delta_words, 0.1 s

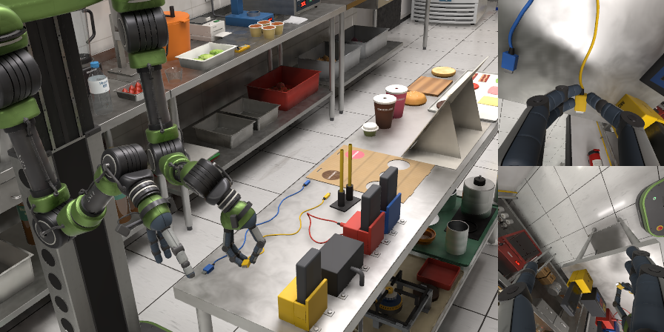R -206 737 985, 26 95 -18, -51 29 81, 126, tips 0 -75 146, 12 74 147, -12 74 147. L -67 892 1192, 11 97 -20, 97 -15 -20, 10, tips 0 16 145, 12 -8 146, -12 -14 146. Base. Camera 965, -3 47 88, 100 7 0

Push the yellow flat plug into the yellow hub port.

R right 0 tipaway 0 L right 30 up 6 away 21 tipnear 4 ccw 13 close 10t500488495i500509496m500509496 B500500500
